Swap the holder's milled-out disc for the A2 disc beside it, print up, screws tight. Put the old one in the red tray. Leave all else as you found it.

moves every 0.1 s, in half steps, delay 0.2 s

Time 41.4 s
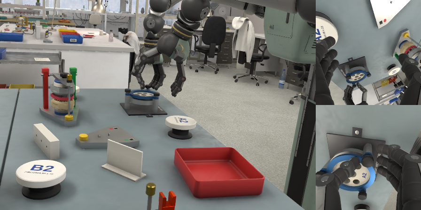C516 R499576582500600501595500532029t500476645i523522646m500523646r477523646e534478643 L503552500461591517408463487109t500564645i523437646m500437646r477437646e587492442

R503498501498612501500e500498494
R501500504497616499500
R503498501497614499500e499500492
R503500503499612498500
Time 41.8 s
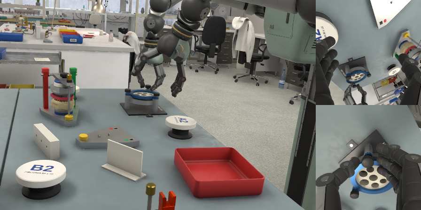C516 R499576582500600500586500449029t500476645i523522646m500523646r477523646e534478643 L503552499461591518408463487109t500564645i523437646m500437646r477437646e587492442

R503496501500612500500e499500492
R501498504498614501500e499502498
R503498501498612501500e500500500
R503500503497614499500e499504498
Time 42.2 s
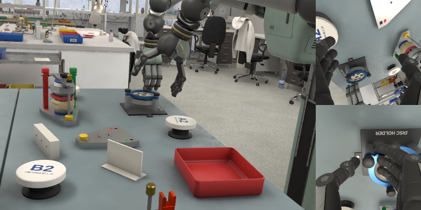C516 R499576582500600501508501400029t500476645i523522646m500523646r477523646e534478643 L503552499461591518408463487109t500564645i523437646m500437646r477437646e587492442

R501498502497614499500e500498494
R501498502498614501500e499502498
R503498501498612501500e499502496
R503500503497614499500
